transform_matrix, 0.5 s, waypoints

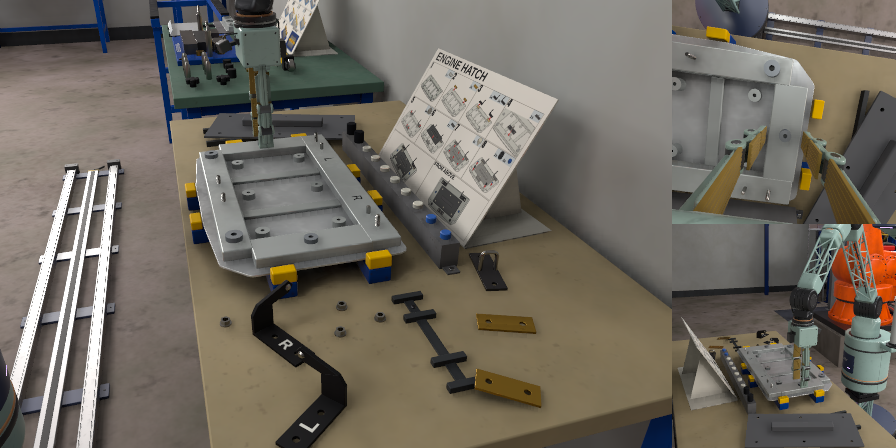R 666 449 91, 0 0 -100, 0 100 0, 69. Camera 468 -841 558, 24 84 -48, 96 -28 0
matrix: -1.000 -0.003 0.004 0.666 -0.003 1.000 0.004 0.449 -0.004 0.004 -1.000 0.091; gripper: 0.069

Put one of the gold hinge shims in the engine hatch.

matrix: -0.997 0.073 0.000 0.687 0.073 0.997 0.004 0.353 0.000 0.004 -1.000 0.164; gripper: 0.050
